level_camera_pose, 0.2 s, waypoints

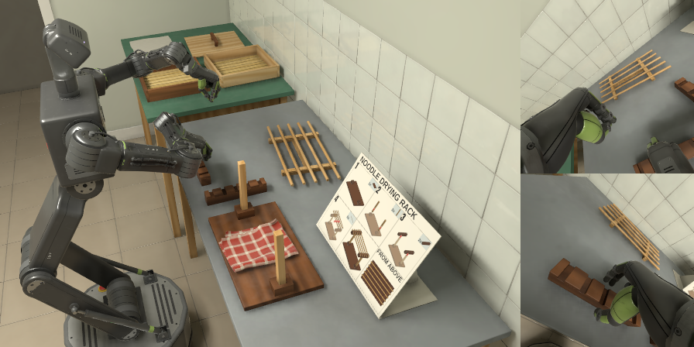R -288 1114 1656, 0 100 0, 94 0 35, 54, tips 15 12 124, 23 82 125, 6 81 126, -10 41 66, -21 39 60. L -214 879 1710, 3 100 1, -94 3 -34, 0, tips 12 -43 120, 23 -46 124, 5 -51 126, -10 -42 60, -22 -40 55. Base. Camera 1166, -2 59 81, 100 3 0
R428779664500600500594500535054t500500500i500500500m500500500r500500500l500500500 L446720677503600501406503466000t500500500i500500500m500500500r500500500l500500500 B500500500

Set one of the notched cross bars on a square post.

R428783664500600500594500535054 Lt500502500i502495501m500502499l501500499
